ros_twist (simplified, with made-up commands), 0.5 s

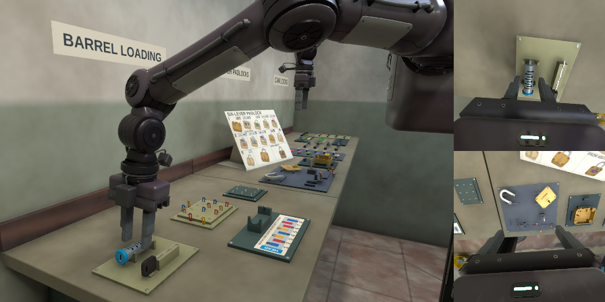R 417 -315 287, 0 0 -100, 0 -100 0, 110. L 566 450 45, 6 5 -100, -100 0 -6, 38. Base. Camera 185 856 325, 42 -89 -19, -90 -43 3

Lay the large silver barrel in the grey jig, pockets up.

right_twist: {linear: {x: 0.000, y: 0.000, z: 0.000}, angular: {x: 0.00, y: 0.00, z: 0.00}}
right_gripper: {position: 0.110}
left_twist: {linear: {x: 0.001, y: 0.001, z: -0.032}, angular: {x: 0.00, y: 0.00, z: 0.00}}
left_gripper: {position: 0.038}
cmd_vel: {linear: {x: 0.000, y: 0.000}, angular: {z: 0.000}}
